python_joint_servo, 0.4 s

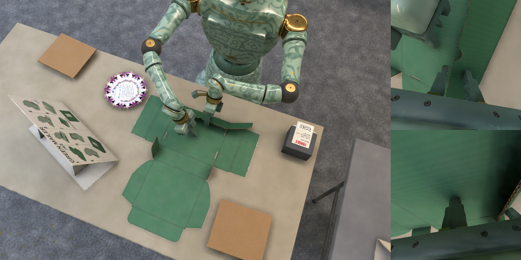R joints 103 18 -94 65 128 -71 151, 660 -22 758, 2 48 -87, -100 3 -1, 0. L joints 104 16 -90 99 96 -104 26, 583 15 788, 36 -1 -93, -93 1 -36, 30. Torso joints 142. Base. Camera 1224 175 2140, -39 -13 -91, -36 93 1
right.servo_j([1.797, 0.319, -1.643, 1.137, 2.230, -1.245, 2.642])
right.gripper.move(0.000)
left.servo_j([1.808, 0.281, -1.566, 1.723, 1.684, -1.816, 0.447])
left.gripper.move(0.030)
torso.move(0.142)
base.move(0.000, 0.000, 0.000)

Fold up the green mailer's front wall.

right.servo_j([1.780, 0.305, -1.649, 1.114, 2.232, -1.251, 2.631])
left.servo_j([1.926, 0.305, -1.569, 1.879, 1.826, -1.891, 0.602])
base.move(0.000, 0.000, 0.001)
